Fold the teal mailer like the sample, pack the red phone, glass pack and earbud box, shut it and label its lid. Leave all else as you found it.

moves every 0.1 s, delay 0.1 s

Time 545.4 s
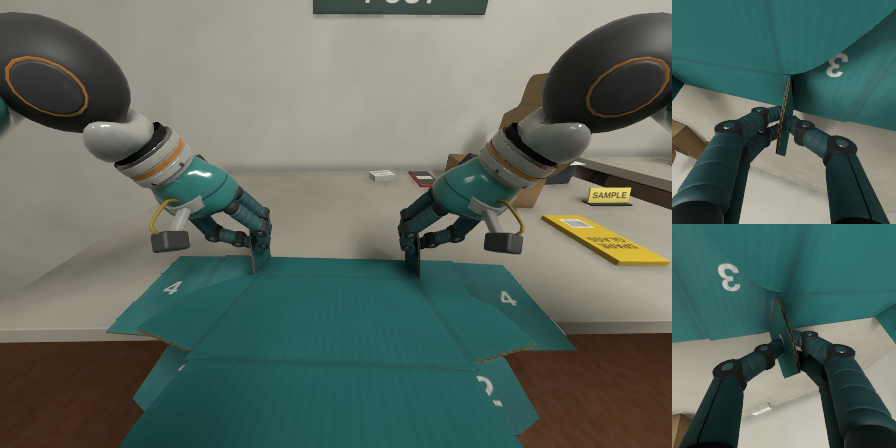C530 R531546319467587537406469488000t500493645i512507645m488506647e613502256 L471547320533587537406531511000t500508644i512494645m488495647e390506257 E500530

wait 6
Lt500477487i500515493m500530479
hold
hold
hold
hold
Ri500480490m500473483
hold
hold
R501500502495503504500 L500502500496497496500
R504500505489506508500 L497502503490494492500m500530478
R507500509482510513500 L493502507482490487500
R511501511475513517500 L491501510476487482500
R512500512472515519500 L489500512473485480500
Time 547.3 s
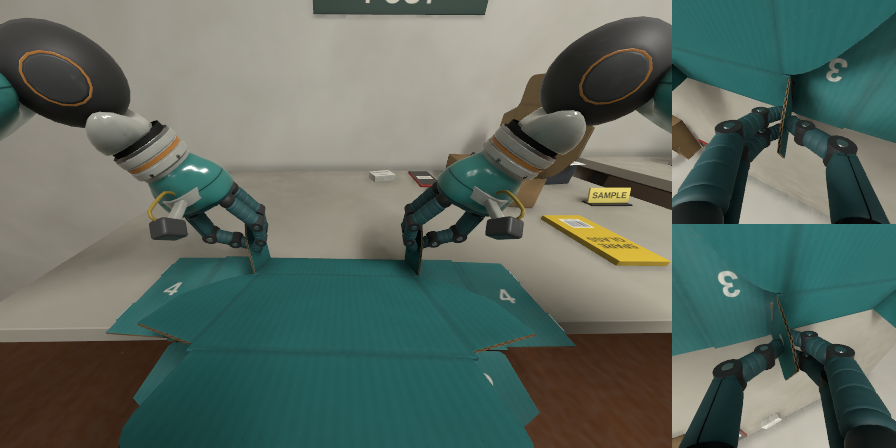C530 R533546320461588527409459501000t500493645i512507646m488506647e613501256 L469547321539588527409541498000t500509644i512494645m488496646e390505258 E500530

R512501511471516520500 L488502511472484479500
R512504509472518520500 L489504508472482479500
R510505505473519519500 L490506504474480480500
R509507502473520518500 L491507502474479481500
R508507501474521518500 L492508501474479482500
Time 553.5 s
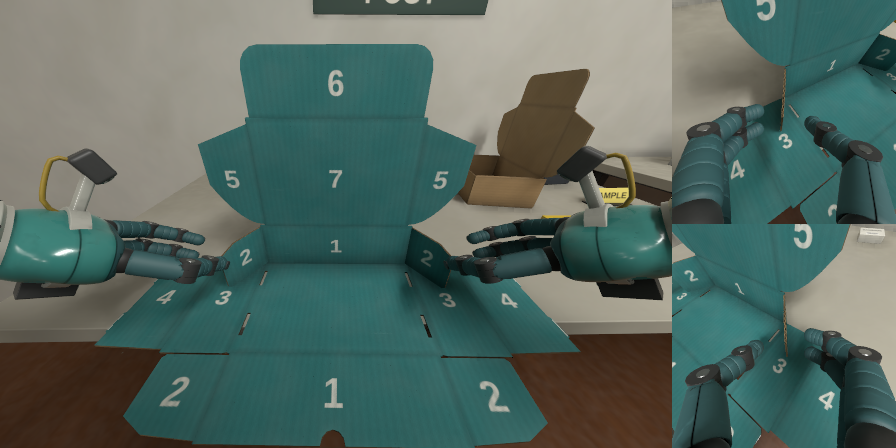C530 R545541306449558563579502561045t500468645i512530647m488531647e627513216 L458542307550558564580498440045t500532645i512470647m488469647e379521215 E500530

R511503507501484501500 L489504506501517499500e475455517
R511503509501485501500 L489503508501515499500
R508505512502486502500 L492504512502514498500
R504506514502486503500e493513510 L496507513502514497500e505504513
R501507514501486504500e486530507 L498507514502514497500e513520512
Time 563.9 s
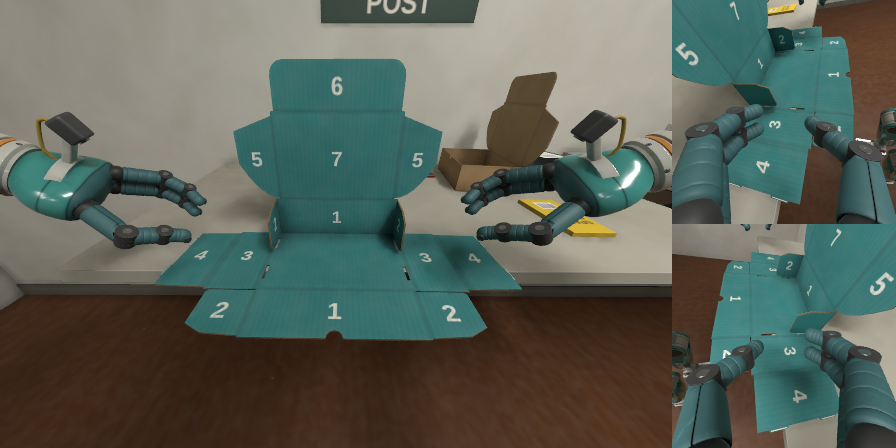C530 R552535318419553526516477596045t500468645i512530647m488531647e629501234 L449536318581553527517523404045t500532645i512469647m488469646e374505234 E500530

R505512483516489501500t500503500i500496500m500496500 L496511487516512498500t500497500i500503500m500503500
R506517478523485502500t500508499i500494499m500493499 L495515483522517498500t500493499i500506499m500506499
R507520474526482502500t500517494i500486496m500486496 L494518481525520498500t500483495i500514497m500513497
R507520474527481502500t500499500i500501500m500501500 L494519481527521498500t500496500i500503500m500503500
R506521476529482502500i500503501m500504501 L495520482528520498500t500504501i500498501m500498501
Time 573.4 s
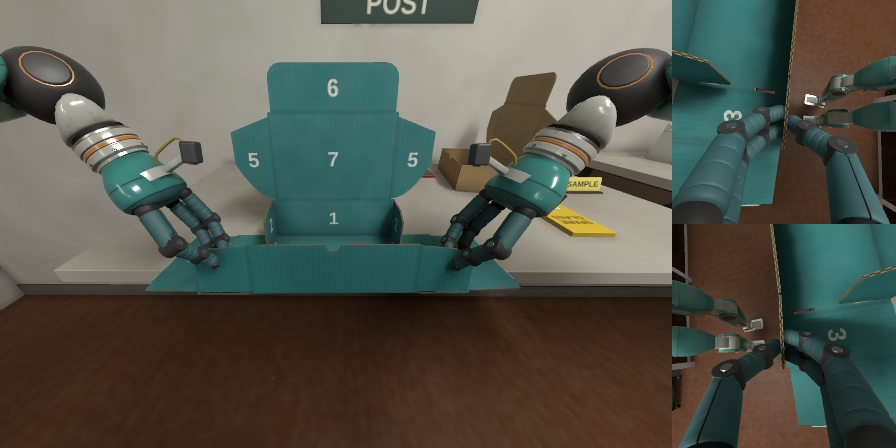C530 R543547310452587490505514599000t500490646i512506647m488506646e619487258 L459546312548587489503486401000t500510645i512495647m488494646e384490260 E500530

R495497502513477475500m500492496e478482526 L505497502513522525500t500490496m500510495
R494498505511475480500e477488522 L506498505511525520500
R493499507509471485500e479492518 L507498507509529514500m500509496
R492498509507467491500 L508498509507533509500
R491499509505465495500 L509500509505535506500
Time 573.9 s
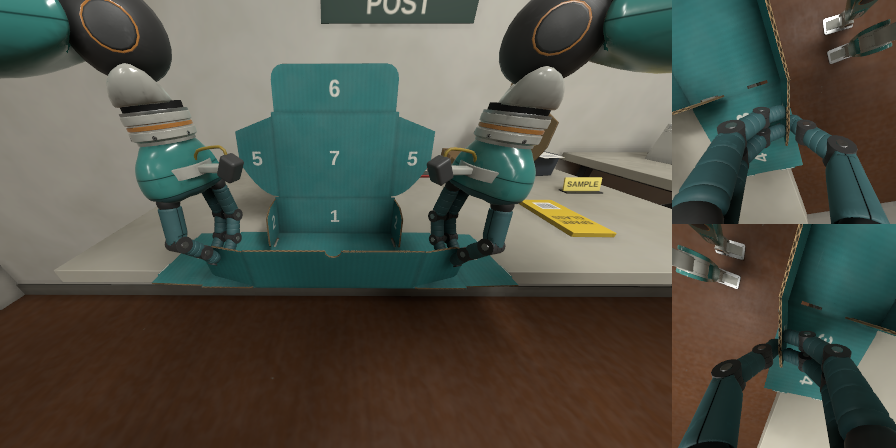C530 R542545312492600501462496592000t500490646i512506647m488505645e608479270 L460545314508600501460504409000t500511646i512495647m488496646e394483271 E500530

R490499509504464498500 L511499509504536502500
R489499508504465501500 L512499508504536498500m500507497
R488501506504465504500t500510495m500494498 L512500507504535496500
R488501505504465506500 L512501505503535495500
R488501505503465507500 L512501504502535494500
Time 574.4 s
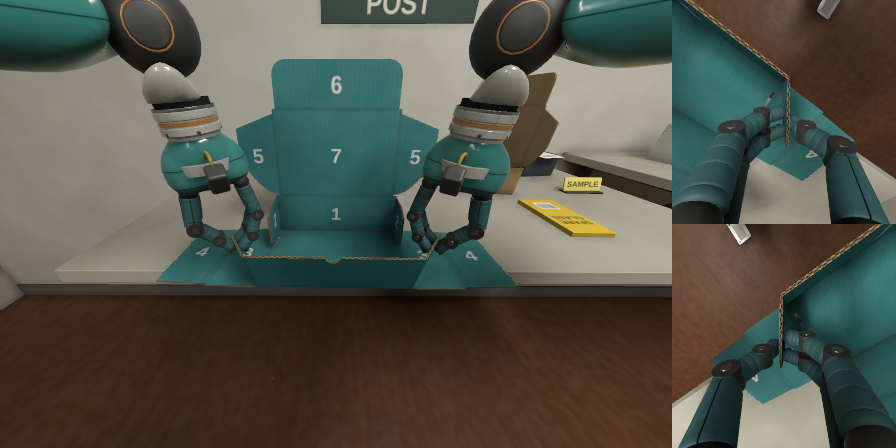C530 R537545317492599506413490548000t500490646i512506647m488504645e604478273 L466545319509599506412510454000t500511646i512495647m488496646e398481275 E500530

R488501504502464507500 L512501504502535492500e501500501
R488501502500464508500 L512501502500535491500
R488500500498465510500 L512501500498535490500
R488501499497466511500e492506504 L512501499497535490500
R489501499498468510500 L511502498497532491500
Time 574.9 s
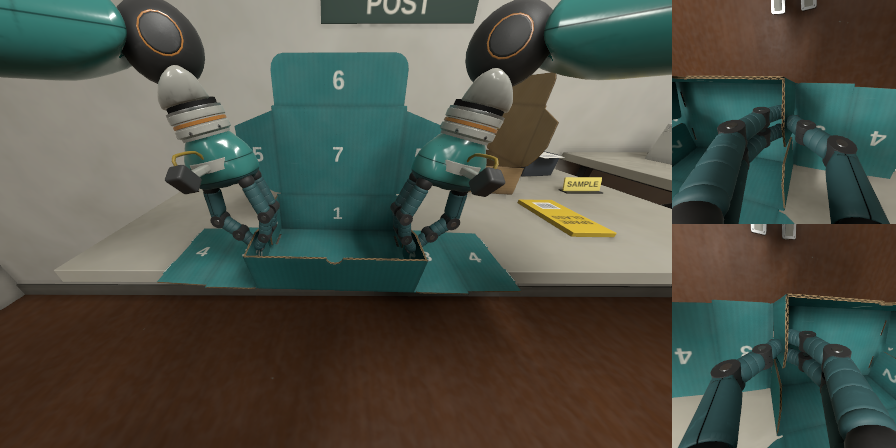C530 R530545318475597497404475485000t500490646i512507647m488505646e603481274 L473545320525597496405526517000t500510646i512494647m488496646e400483276 E500530

R493501499499480506500 L507501498498520494500
R499500499500496501500i500491496m500493497 L501501499500504499500
R505499500501514495500 L495500500502486504500
R510499501502527491500 L490500501503472509500
R512499501503533489500 L488500501503467511500
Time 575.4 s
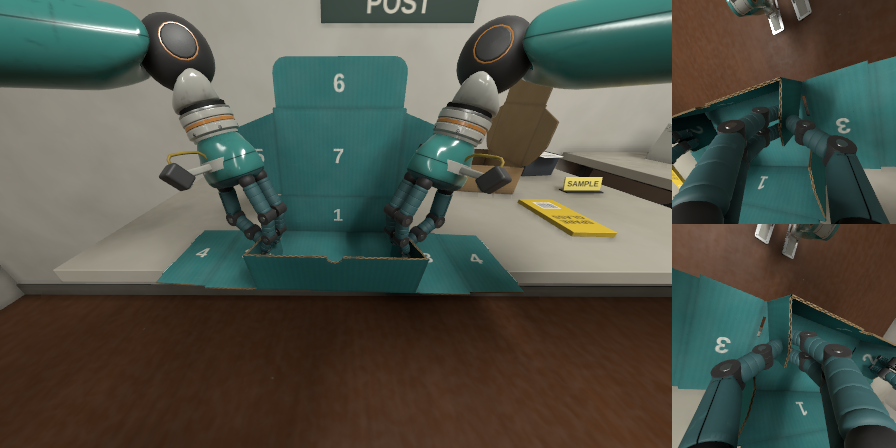C530 R527545318470595489411469466000t500491645i512508648m488506646e601482275 L475545319529595489412531536000t500510646i512493648m488495647e402484276 E500530

R511500502503532489500 L489500501503468510500
R508500502503525492500 L491500502502475508500
R506500501502517495500 L495500502502483505500
R503500501501509498500 L498501501501491502500
R501500500500503499500
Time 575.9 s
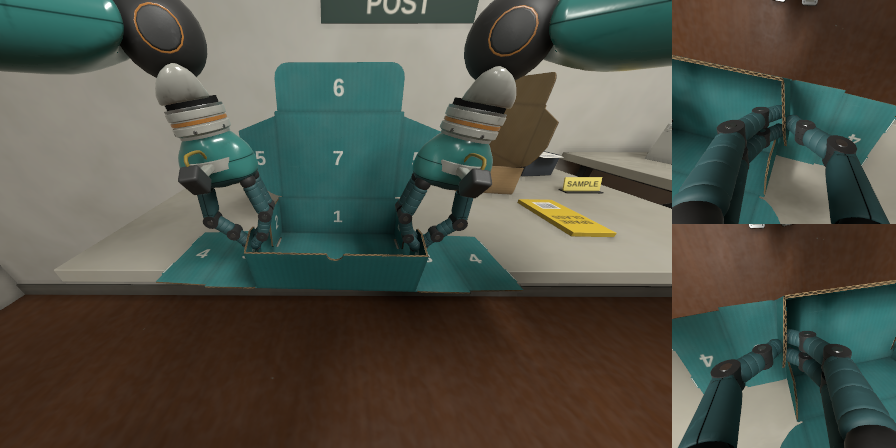C530 R533545319485599505402484512000t500491645i512506647m488506646e603478274 L470545320515599505402516490000t500510646i512494647m488495646e399481276 E500530

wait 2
Rt500507497i500495498m500495498 Lt500492497i500506498m500506498
Rt500502499i500498499m500498499 Lt500497499i500502499m500502499
Rt500499500i500501500m500501500 Lt500501500i500499500m500499500
Rt500498500i500502500m500502500 Lt500502500i500498500m500498500
Rt500497500i500503500m500504500 Lt500503500i500497500m500497500
Rt500496500i500504500m500505500 L500500500t500504500i500496500m500496500
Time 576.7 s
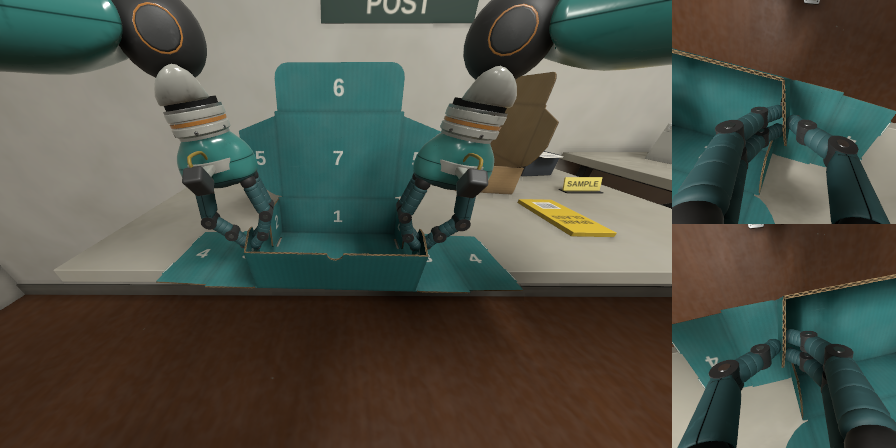C530 R533545319486599506402485515002t500488646i512508647m488507646e603478274 L469545320515599505402515487002t500512646i512492647m488493647e399481276 E500530

Rt500487500i500513500m500513501 Lt500512499i500487499m500487500
Rt500479499i500520499m500520500 Lt500519499i500480499m500480500
Rt500475500i500525500m500526501 Lt500524499i500476499m500476500
Rt500480500i500523500m500523500 Lt500522500i500477500m500476500
Lt500512500
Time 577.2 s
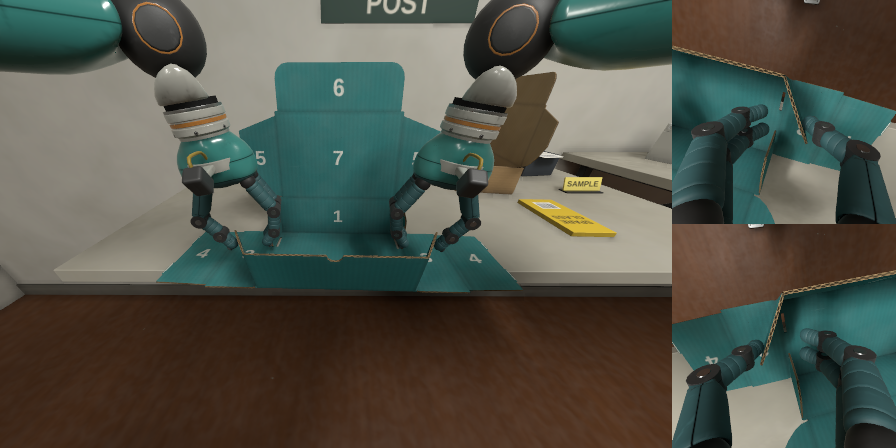C530 R533544319486599506402485515047t500465646i512530647m488530647e603478274 L469545320515599505402515488045t500534645i512471647m488472647e399481276 E500530

Rt500496500
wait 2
Rm500501500
R500499500 L500499500
R500497500 L499497500
R502490500 L498490499
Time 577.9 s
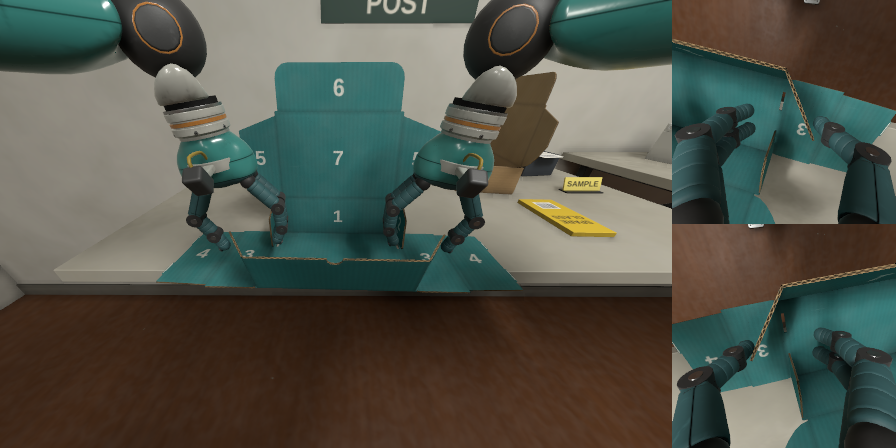C530 R533544319486599506402485515066t500458646i512541647m488541647e603478274 L469544320515599505402515488065t500542646i512459647m488460647e399481276 E500530

R503484499500501500500e504488499 L497484498500499500500
R504481497499507502500 L496481497499493499500
R504482495498516503500 L496482496498484497500e492489496
R504489493496529505500 L496489493496471495500
R504495491495539507500 L496495491495461493500
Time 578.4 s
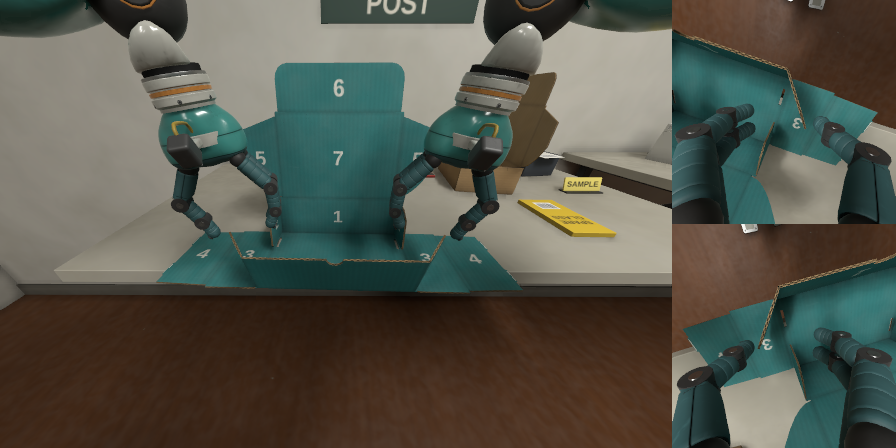C530 R535537318484599506405483526066t500458646i512541647m488541647e606473272 L468537319516599506404517476065t500542646i512459647m488460647e396477274 E500530

R503499489494544509500 L497500489494456492500
R503499489494545509500 L497499490494454491500
R504500489494546509500 L497500489494453491500
R503500490494547509500e513501489 L497500489494453491500
R503500490493547509500e511500490 L497500489494454491500e488502488
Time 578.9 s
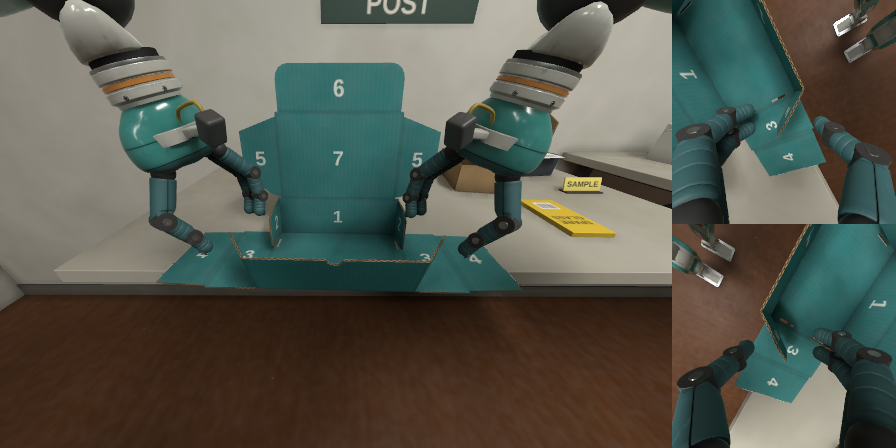C530 R536535312476596512456478587066t500458646i512541647m488541647e614475266 L466535314524596511455521413065t500542646i512459647m488460647e389479268 E500530

R502500489493546509500 L497500489494454491500
R502499489494546508500 L497499490494454491500
R503501489494547508500 L498501489494453491500
R502501489494547509500 L498501489494453492500
R501501489495547508500 L499501490495453492500
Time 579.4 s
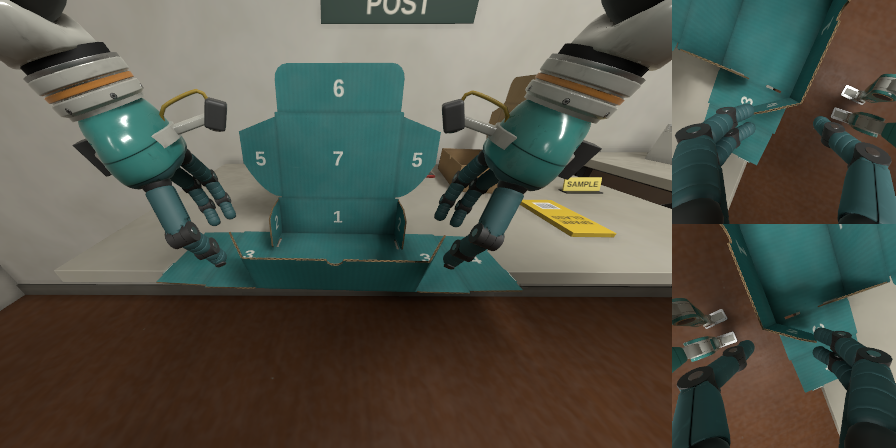C530 R538535307476595523542489590066t500458646i512541647m488541647e619477261 L464535308524594522540511409065t500542646i512459647m488460647e383482262 E500530

R499504490496545506500 L501504490496455494500
R496506491498541504500 L504506491498459496500
R495506493499532502500e488511509 L505506493499468498500
R496504496500521501500e490507508 L504505496500480499500
R498502498500510500500 L502502498500490500500
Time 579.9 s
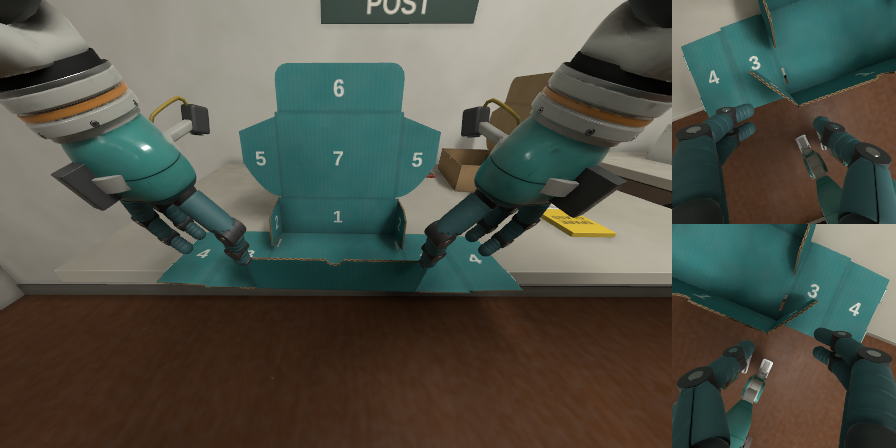C530 R537537302488594532594500535066t500458646i512541647m488541647e616484262 L465537303512594532593500463065t500542646i512459647m488460647e387490263 E500530

hold
hold
R500500500500500500500
L500501500
hold
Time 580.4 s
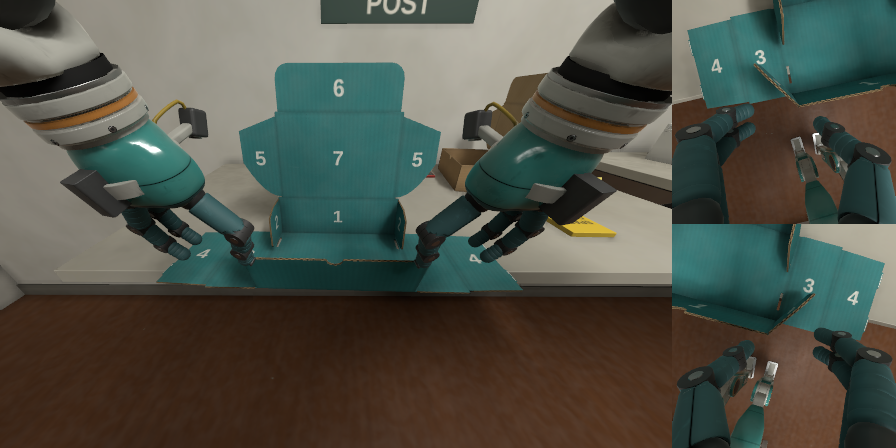C530 R536537301491594533596500526066t500458646i512541647m488541647e614485263 L465537303509594533596500471065t500542646i512459647m488460647e388491264 E500530

hold
R499507502500501500500t500503500i500498500m500498500 L501507503t500497500i500502500m500502500
R498515504t500513498i500491499m500491499 L502514506500501500500t500489498i500509499m500509499e501504500
R497522505500501500500t500504500i500496500m500496500 L502521508500502500500t500495500i500504500m500504500e502507499
R496523505500501500500t500515497i500488498m500488498 L502523511500503500500t500486498i500511499m500511499e503509498
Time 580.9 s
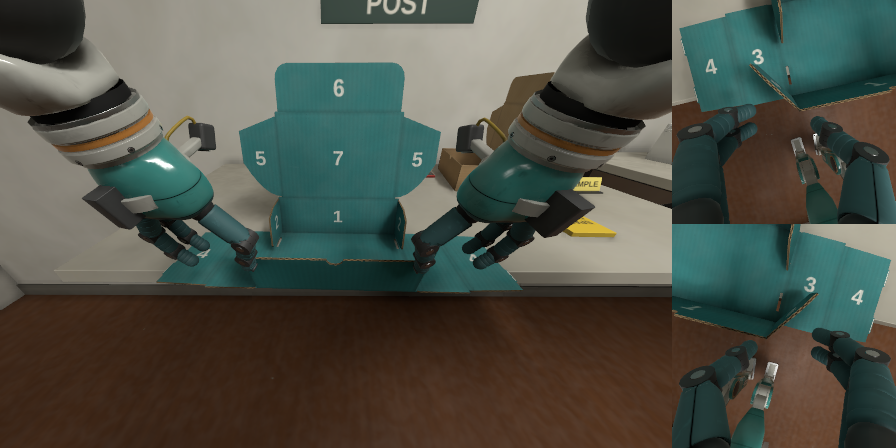C530 R536542302491594533597500526055t500464645i512537647m488536646e613487263 L466542304510594532595500470055t500536645i512464646m488464646e389492264 E500530

R496519506500496500500t500495500i500503500m500503500 L503521510500506500500t500504501i500497501m500497501e502507498
R496513507500490500500 L504515509500511500500m500496500
R496507507500484500500t500491501i500506501 L504508508500517500500t500509501i500494500
R496502507500479500500 L505502507500522499500t500504500
R496499507500477500500 L505499507500524499500
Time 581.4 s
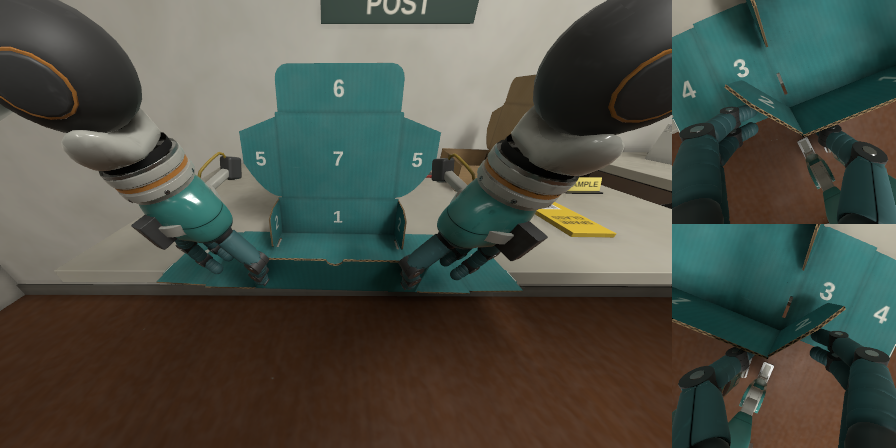C530 R533550306486594531591500542059t500462645i512537647m488537646e612491263 L468550309516594529587500451058t500538646i512462647m488462646e390495264 E500530

R495500507500477500500 L505500507500523500500
R496500507500480501500 L504500506500520500500
R497499505500485501500e501493502 L503499505500515500500
R499499502500492500500e501494502 L501500502500508500500
R499500501 L500500500
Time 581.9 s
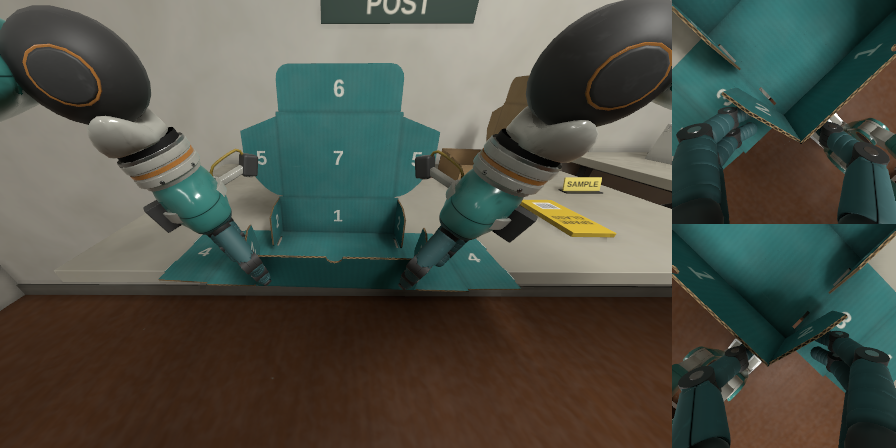C530 R531549309476594524571500571060t500461645i512538647m488538646e613487263 L471550312526594522564500423060t500539645i512461646m488462646e389491265 E500530

L500500500
R500500500 Li500501501
hold
R499500500500499500500t500505500m500495500 L501500500500502500500t500495500i500505500m500505500
R497500501500494500500 L503500501500506500500i500500499
R495500502500489500500t500505500 L506500501500511500500t500495500i500500499m500505500
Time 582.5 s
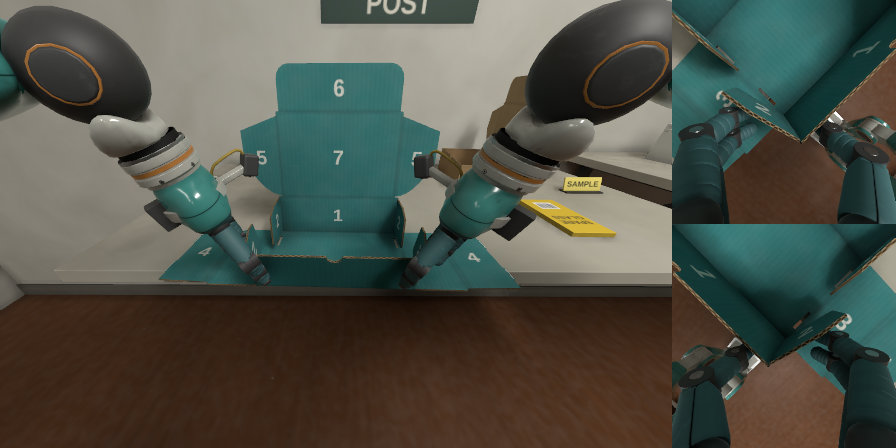C530 R531549309476594524570500572059t500462645i512538647m488538646e613486264 L471550312527594521563500422059t500538645i512462647m488462646e389491265 E500530

R493500502500486500500t500505500m500495500 L508500502500515500500t500495500i500499500m500505500
R492500502500485500500t500505500m500495500 L508499502500516500500t500495500m500505500
R492499502500485500500t500505500 L508499502500515500500t500495500m500505500e506495507
R493499502500486500500t500505500m500495500 L508499501500514500500t500495500m500505500
R493499501500488500500t500505500m500496500 L508499500500512500500t500495500i500501500m500505500
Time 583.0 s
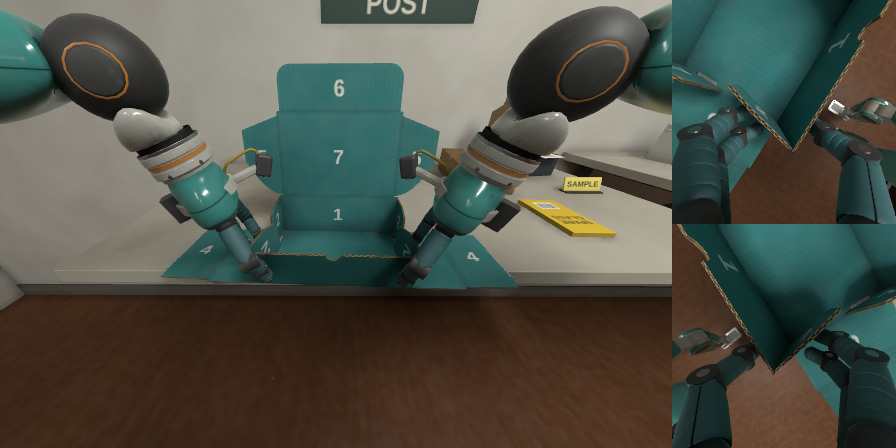C530 R527549310471594517550500587048t500469645i512538647m488530646e611486266 L475550313531594514541500409048t500531645i512461647m488470647e392490268 E500530

R493500500500490500500t500505500m500496500 L507500500500511500500t500495500i500501500m500505500
R494500500500491500500t500505500m500496500 L506500500500510500500t500495500i500501500m500505500
R494499500500491500500t500505500m500496500 L506499500500510500500t500495500i500501500m500505500
R494499501500491500500t500505500m500496500 L506499499500510500500t500495500i500501500m500499500
R494500500500491501500t500504500m500501500 L506500499500509500500t500495500
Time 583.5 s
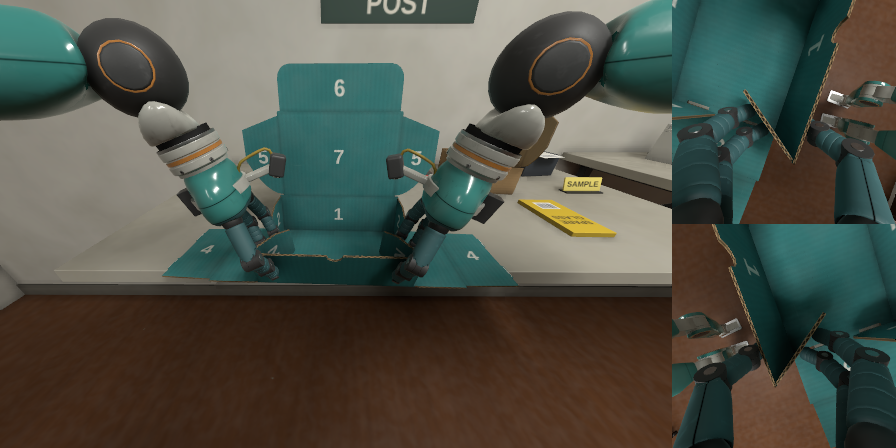C530 R524549310468594511532500595038t500477645i512538647m488525646e608485268 L478549313533594507522500402037t500523645i512461647m488476647e395489270 E500530

R495500499500492501500t500501500i500499500m500499500 L505500499500507500500t500493497i500506499m500506498
R496500499500493500500t500511496i500490499m500491498 L504500499500506500500t500484493i500515498m500517495
R496500499500494500500t500521490i500481496m500482494 L503500499500505500500t500476487i500523495m500525491
R497501498499496500500t500526487i500477495m500477492 L503501499500504500500t500481490i500517496m500519493
R498501499500496500500t500518491i500484496m500482493 L502501499500504500500t500487494i500511497m500514495
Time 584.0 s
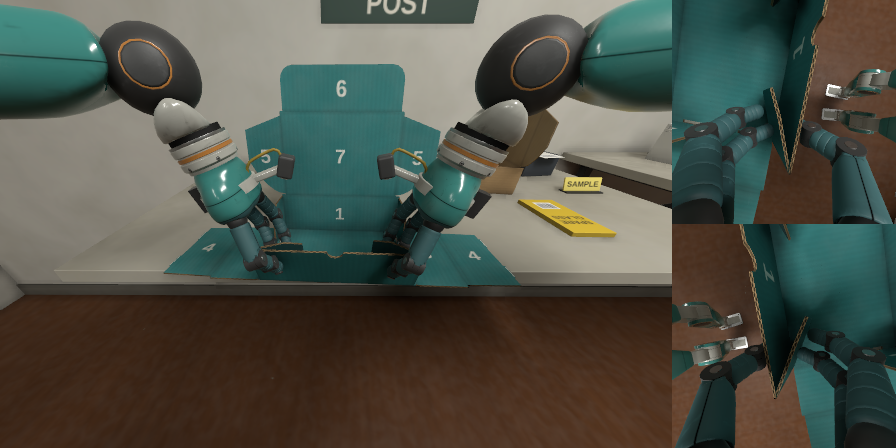C530 R521549310466594506518500598020t500487642i512530646m488520645e606486270 L481549312534594503508500400013t500509641i512474645m488485644e397490272 E500530

R498501499500496500500t500508498m500485495 L502501498500504500500t500492497m500515494
R497500499500496500500t500508498i500494499m500481494 L502501498500504500500t500489497i500509498m500522492
R496500499500496500500t500511497i500491498m500479493 L503501498499505500500t500488496i500510497
R495500499500496500500t500513494i500490497m500479491 L505500498499505499500i500510497m500522491
R495500498500495501500t500514493 L506500497500504499500t500485494i500511496m500523490
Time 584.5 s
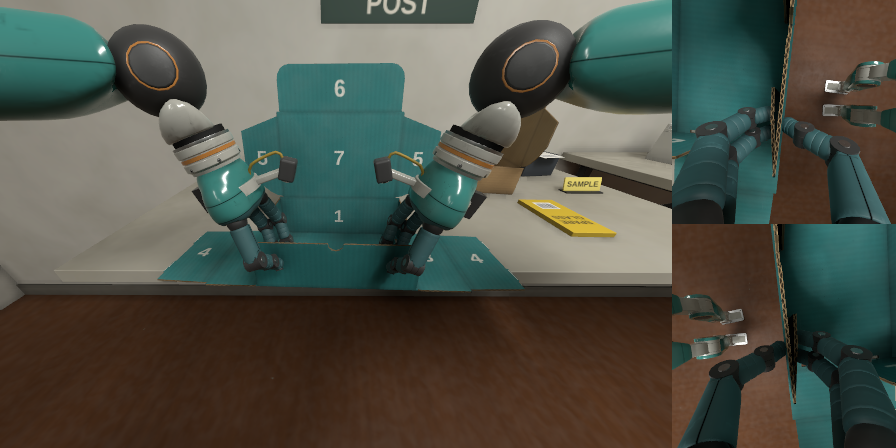C530 R521549309467594504511500599003t500495640i512517643m488514645e605486270 L481550311533594500500500400002t500505640i512483643m488486645e398490272 E500530

R494499497500495501500t500517491i500487495m500476489 L507500494t500485493i500512496m500524490
R493499496500496501500 L507500492
R493499494500497501500t500517492 L507500491500500499500i500513495m500524489
R494499493500497501500 L508499490500499499500
R495498493e501497501 L509499491499499498500
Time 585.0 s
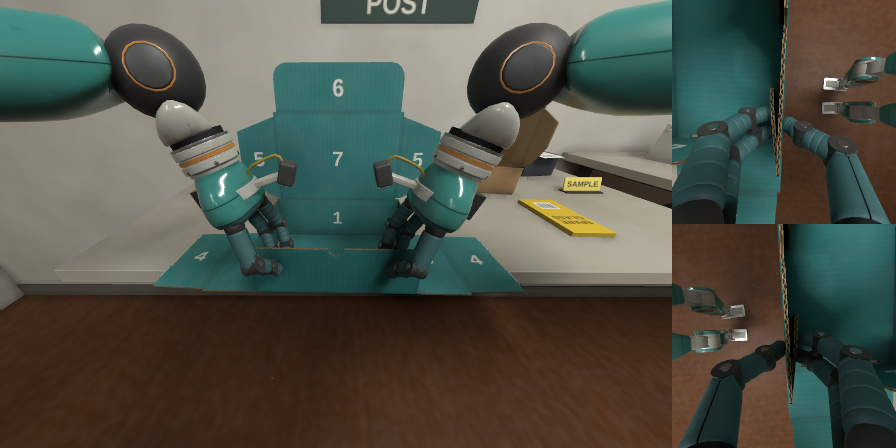C530 R521550308467594501504500600003t500496641i512517644m488514645e605486270 L481550309533594499497500400002t500505641i512483643m488487646e398490272 E500530

R494499493500498502500 L508500493499499498500
hold
R493498498 L507499497
hold
Rt500516491i500486494 Lt500485493i500514494
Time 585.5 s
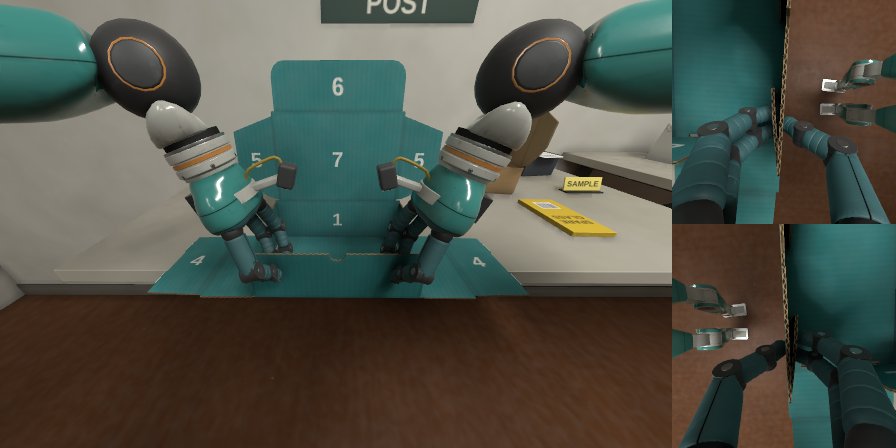C530 R521550305467594501502500600003t500496642i512518644m488514646e607485270 L481550306533594500500500400002t500505641i512484643m488487646e397490271 E500530

Rt500510495i500490497m500483494
Rt500503499i500498499m500496499
Rt500499500i500501500m500501500
Rt500498500i500502500m500502500
Rt500497499i500503500m500503499
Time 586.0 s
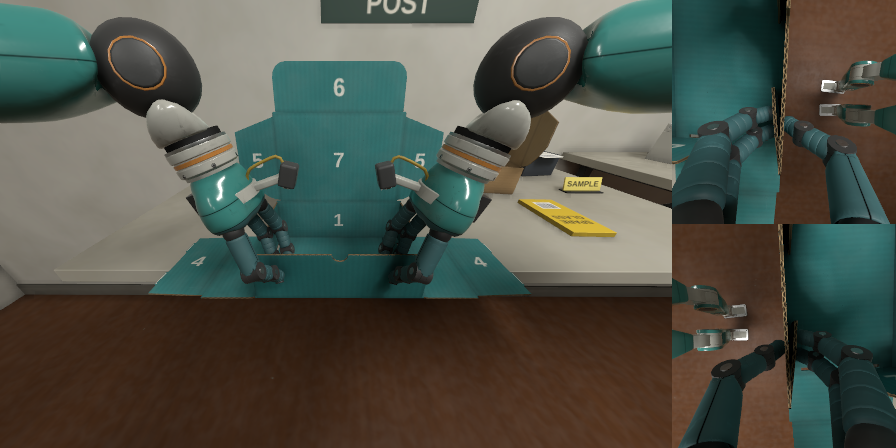C530 R520549305466594500502500600007t500494643i512519644m488516647e606485270 L482550306534594499499499400002t500505642i512484643m488487646e397490271 E500530

Rt500493500i500505500m500504499
Rt500477502i500517502m500514500 Lt500483492i500515493m500525488
Rt500470503i500525502m500525500 Lt500489496i500511495m500521491
Rt500475502m500521500 Lt500491497i500509496m500519492
Ri500514500m500511500
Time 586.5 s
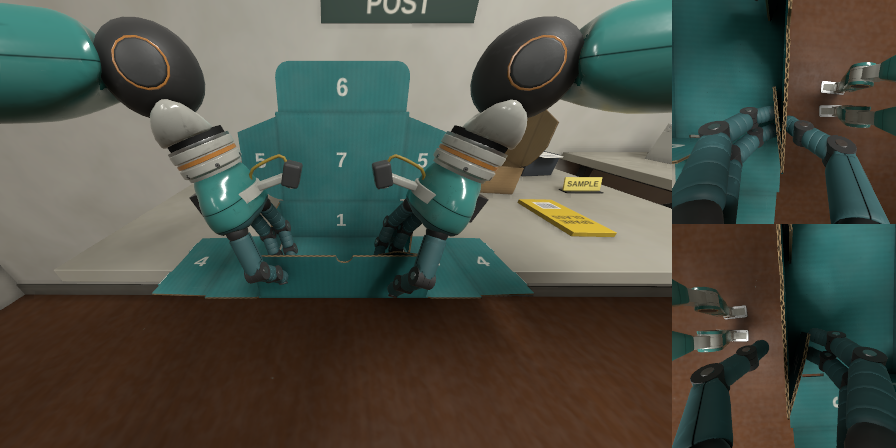C530 R520549305466594500501500600049t500470645i512539646m488534647e606485270 L483550306534594499499500400003t500507643i512485643m488488646e397490272 E500530

Ri500505500m500502500 Lt500489495
Lt500487495i500509496m500519491
Rt500499500
R502500501500502500500i500497500m500498500
R504500503500505500500i500495500 Lt500485493i500511495m500521490
R506499504500508500500i500494500 Lt500484492i500512495m500522490
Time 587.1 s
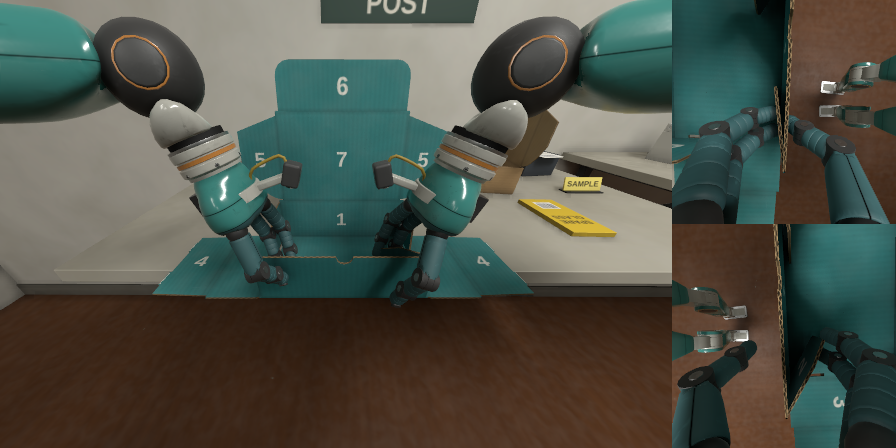C530 R520549305466594501503500600066t500461645i512547646m488540646e606485270 L483550306534594499499500400003t500507644i512486643m488488646e397490272 E500530

R507498505500509500500i500494500 Lt500485493i500510495
R507496505500509500500i500494500 Lt500482491i500512494m500524488
R507490504500509500500 Lt500479488i500514493m500526486
R506480503500509500500i500495500 Li500513494
R509472503500508501500 Lt500478488i500513494m500527486
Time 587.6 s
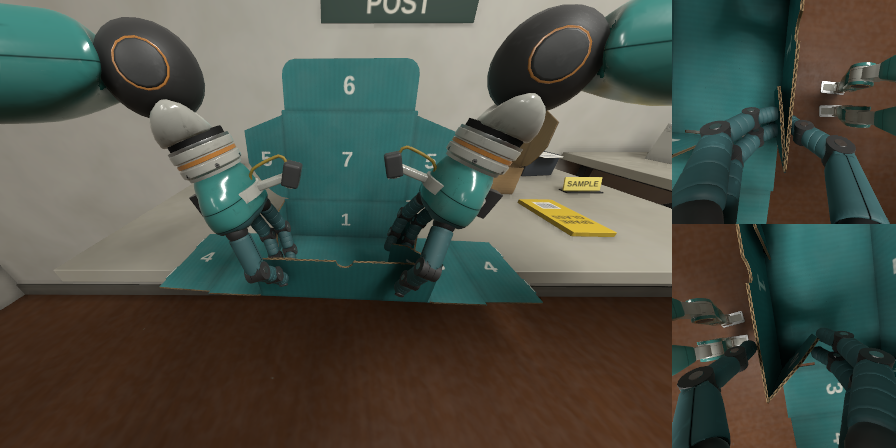C530 R523547308466594506518500598063t500461645i512542647m488539646e609484268 L483550306534594499499500400002t500507645i512487642m488488647e397490272 E500530

R516471504502507506500i500499500
R527474505504506514500
R541479507506504523500i500499500 L500501500
R551481509509503529500i500499500
R554482510510503531500
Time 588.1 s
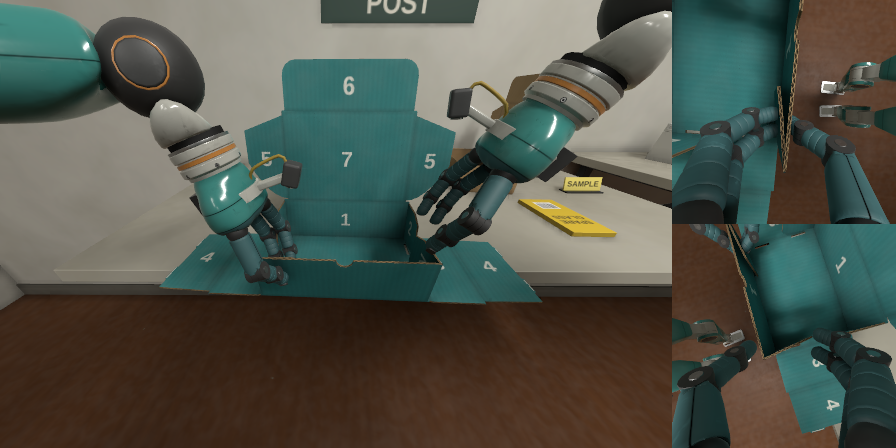C530 R535533310450585516530500595061t500461645i512539647m488539646e624478255 L483550306534594499499500400002t500507645i512487642m488488647e397490272 E500530

R549484514510503529500
R537489526507500524500 L500501500500500500500
R523495538504497520500
R509501546501494515500e474535532
R500504550499493511500e463526547
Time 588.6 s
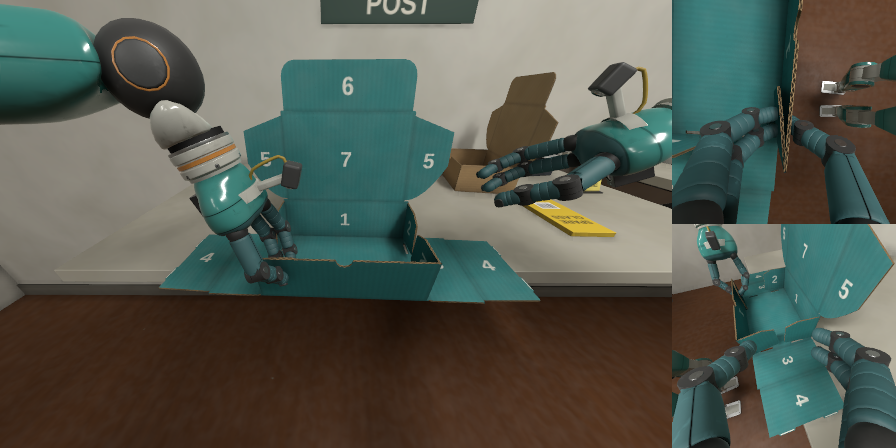C530 R557525322417549526531502595061t500461645i512539647m488539646e632488237 L483550306534594500499500400002t500507645i512487642m488488647e397490272 E500530

R495504547499493508500e459516549
R493504541499494507500
R488504532499496505500
R478502519499498502500
R469502508
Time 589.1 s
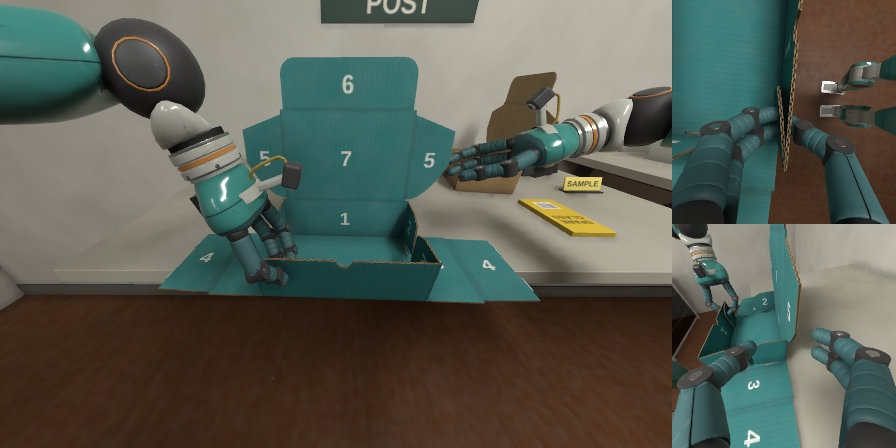C530 R554526344407535515518508598061t500461645i512539647m488539646e611496262 L483550306534594499499500400002t500507645i512487642m488488647e397490272 E500530

R464501502500501500500 Lt500479489m500528485
R464500498
R470500495
R480499492501500500500
R491500488504498500500e509501492
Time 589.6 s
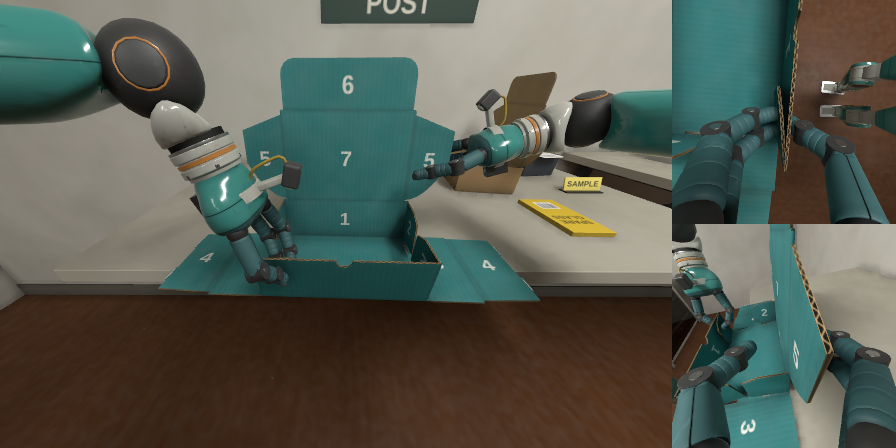C530 R536526346407534514518508598061t500461645i512539647m488539646e606499264 L483550306534594499499500400002t500507645i512487642m488489647e397490272 E500530

R499501485506497499500e512501489
R501502484508497498500e512503487
R501502485510497499500e511504487
R502502485510496499500e510505487
R501502486509496499500e508505489
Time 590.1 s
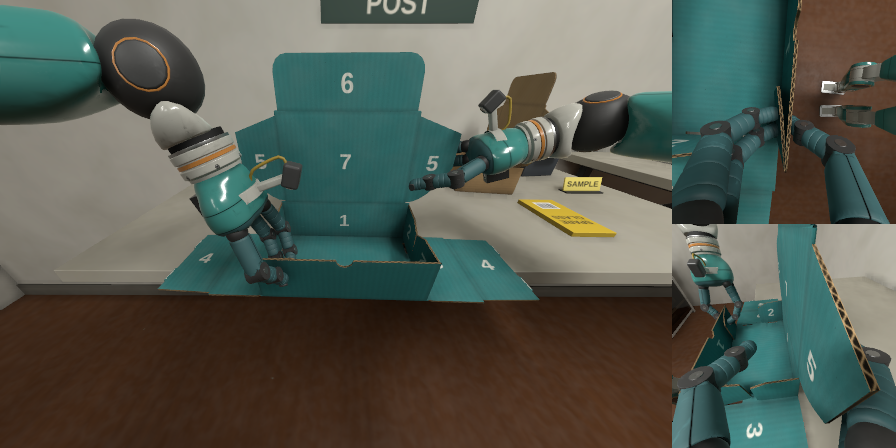C530 R534527338407534514514496599061t500461645i512539647m488539646e611501258 L483550306534594499499500400002t500507645i512487642m488489647e397491272 E500530

R501502490507497499500
Ri500501500
R500500502500500500500
R499499508498501500500
R499498512497501500500
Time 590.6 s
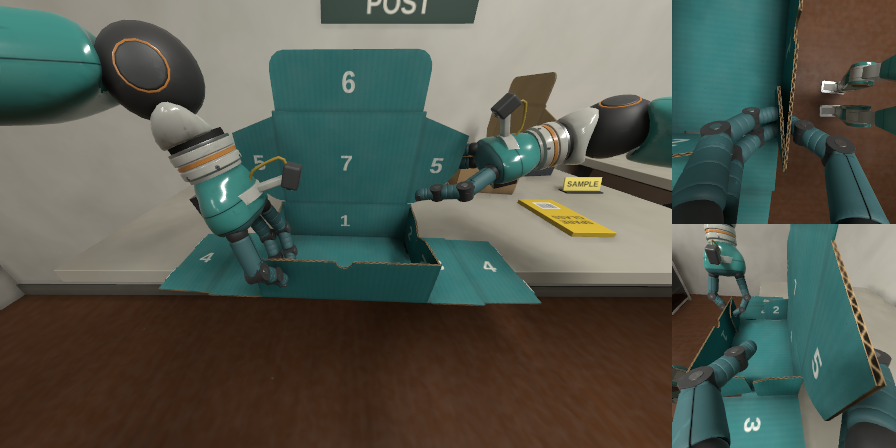C530 R534527334407534514510486599061t500461645i512539647m488539646e613502255 L483550306534594499499500400002t500507645i512487642m488489647e397491272 E500530

R504498513497501501500
R514499511497501501500
R523500507498501500500
R532499503
R536499500
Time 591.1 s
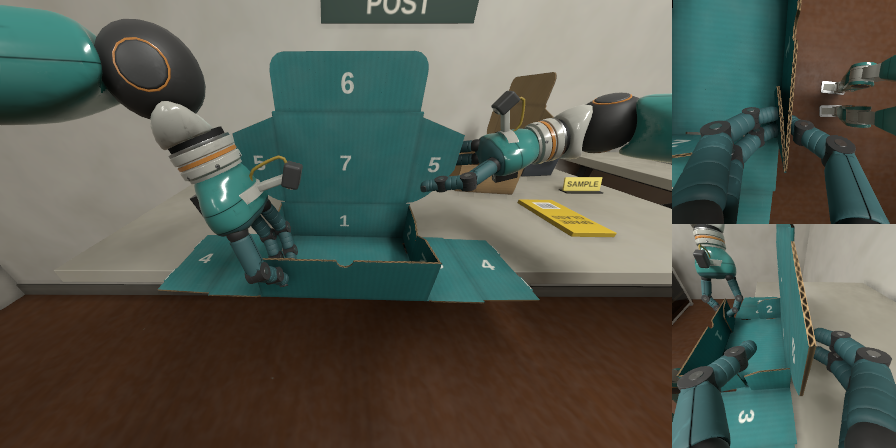C530 R540527340407534514512491599061t500461645i512539647m488539646e611501259 L483550306534594499499500400002t500507645i512487642m488489647e397491272 E500530

R536500497499501499500
R531498490498503498500e520492484
R519497475496507496500e533489468
R509497465495510494500e538485458
R503497474497507496500
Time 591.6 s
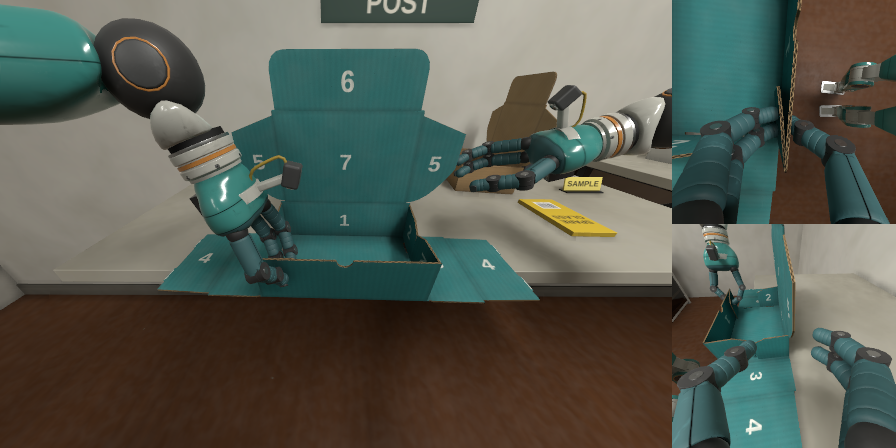C530 R556526335409538518517494598061t500461645i512539647m488539646e621497250 L483550306534594499499500400002t500508645i512487642m488489647e397490271 E500530

hold
R499501500
hold
R500499500
hold
